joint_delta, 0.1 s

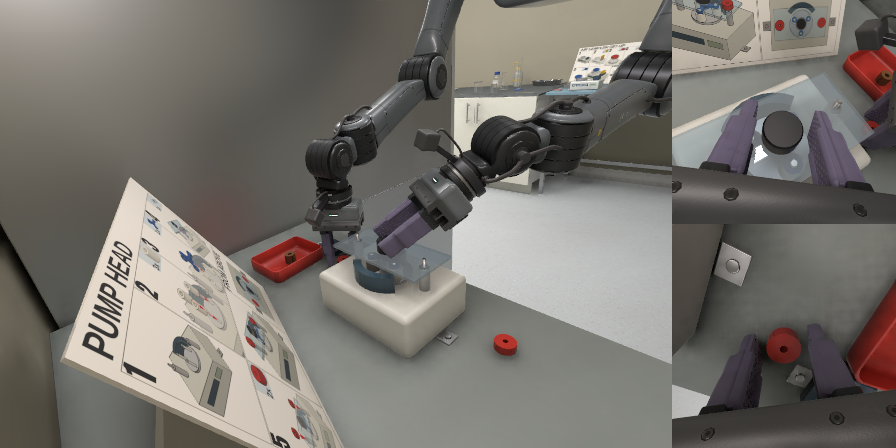R joints 29 -5 -8 49 2 -80 151, 576 -162 839, -1 0 -100, 59 -81 0, 42. L joints 11 -10 -4 77 -25 -38 169, 616 4 952, 65 -50 -57, -61 -79 -1, 46. Torso joints 583. Base. Camera 963 338 1199, -55 -73 -41, -76 64 -12

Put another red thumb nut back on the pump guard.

R502499501490501509499477
